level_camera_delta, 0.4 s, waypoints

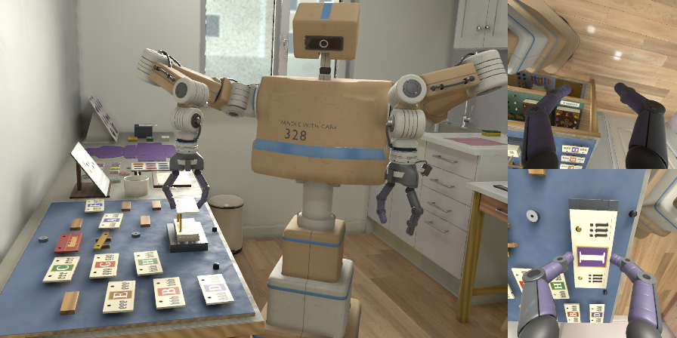R -173 400 1281, 0 100 0, 97 0 23, 54, tips 0 -36 146, 0 34 146. L 349 367 1081, 0 100 0, 47 0 -88, 68, tips 0 43 146, 0 -42 147. Base. Camera 518, 1 22 97, 100 -3 0

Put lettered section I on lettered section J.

R501507500500500500485t500507499i500490498 L500500500500500500501t500500500i500499500 B500500500
